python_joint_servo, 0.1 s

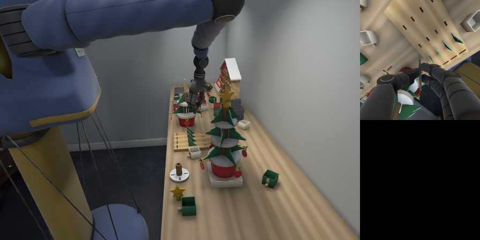R joints 97 19 -110 106 -64 7 -38, 668 56 177, -9 14 -99, -83 -56 0, 0, tips 0 -11 176, 15 9 178, -15 11 177. Torso joints 794. Base. Camera 356 -969 611, 19 88 -43, 97 -23 -6
arm.servo_j([1.689, 0.336, -1.924, 1.842, -1.110, 0.124, -0.663])
arm.gripper.move(0.000)
arm.move_thumb(0.000, -0.011, 0.176)
arm.move_index(0.015, 0.009, 0.178)
arm.move_middle(-0.015, 0.011, 0.177)
torso.move(0.794)
base.move(0.000, 0.000, 0.000)

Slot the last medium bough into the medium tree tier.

arm.servo_j([1.676, 0.350, -1.873, 1.890, -1.133, 0.078, -0.375])
arm.move_thumb(0.000, 0.007, 0.166)
arm.move_index(0.015, -0.006, 0.170)
arm.move_middle(-0.015, -0.005, 0.171)
